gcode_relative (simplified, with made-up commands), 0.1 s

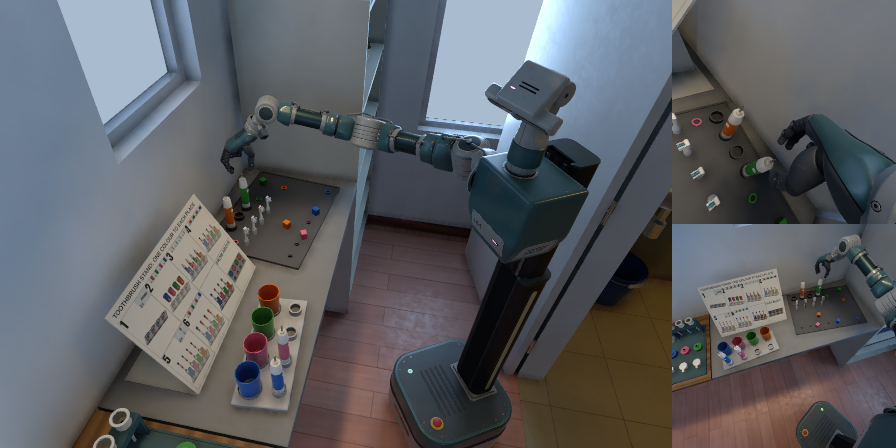R 636 -579 181, 0 0 -100, 99 -16 0, 42, tips 15 18 124, 24 75 125, 6 75 125, -10 41 66, -22 39 59. Base. Camera 749 643 1002, -26 -70 -66, -94 33 2

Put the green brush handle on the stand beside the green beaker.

G91 G1 X-0.6 Y0.6 Z-4.2 A0.0 B0.0 C0.0 S41.5
